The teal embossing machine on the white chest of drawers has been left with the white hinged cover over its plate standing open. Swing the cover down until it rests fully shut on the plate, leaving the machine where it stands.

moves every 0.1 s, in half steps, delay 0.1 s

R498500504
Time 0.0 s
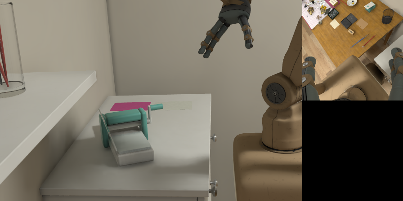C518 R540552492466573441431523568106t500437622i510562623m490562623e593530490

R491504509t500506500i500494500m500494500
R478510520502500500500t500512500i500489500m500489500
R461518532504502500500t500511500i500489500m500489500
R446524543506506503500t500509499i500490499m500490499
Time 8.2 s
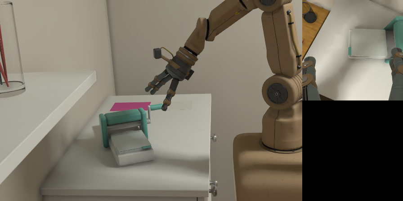C518 R499593536438578490471489595106t500436622i510563623m490563623e571526511

done
